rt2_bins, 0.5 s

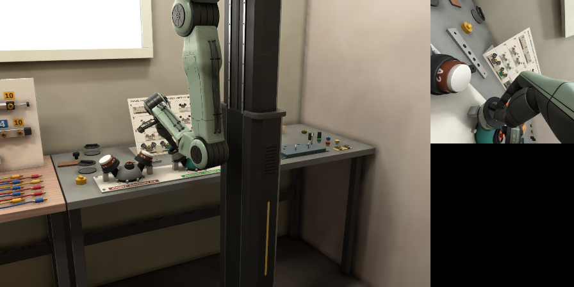R 18 -382 113, -50 -1 -87, -13 -99 8, 1, tips 21 40 149, 23 66 151, 8 54 76, -14 51 67. Base. Camera 576 1116 568, -43 -86 -27, -89 45 0

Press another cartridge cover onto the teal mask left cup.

0 123 128 119 127 128 128 255 127 128 128 128 128 128 128 128 128 128 128 128 128 128 128
